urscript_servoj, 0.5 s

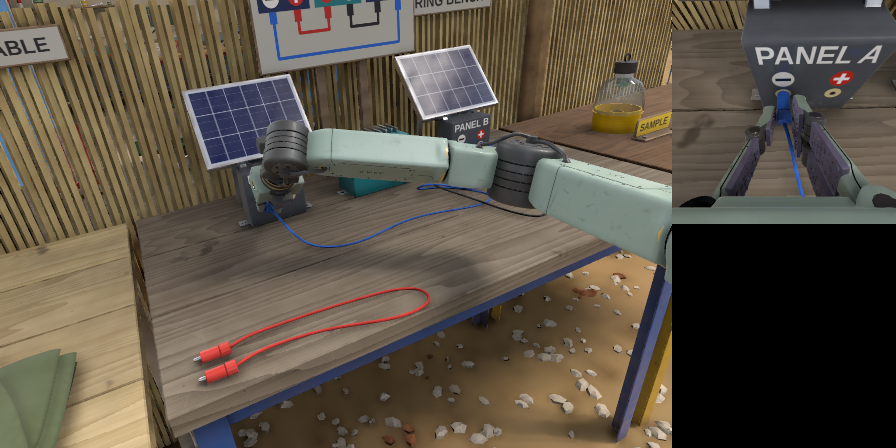R joints 15 85 -78 83 -142 80 67, 945 245 66, 76 -1 -65, -2 -100 -1, 19. Torso joints 566. Base. Camera 142 442 412, 82 -35 -45, -43 -90 -10
servoj([0.2701, 1.4886, -1.3696, 1.4414, -2.4732, 1.3945, 1.1686])
rq_move(215)
set_torso([0.566])
set_base([0.000, 0.000, 0.0000])

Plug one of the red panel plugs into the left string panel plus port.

servoj([0.3193, 1.5091, -1.3497, 1.5414, -2.4335, 1.4054, 1.1193])
rq_move(195)
set_base([0.000, 0.000, -0.0001])
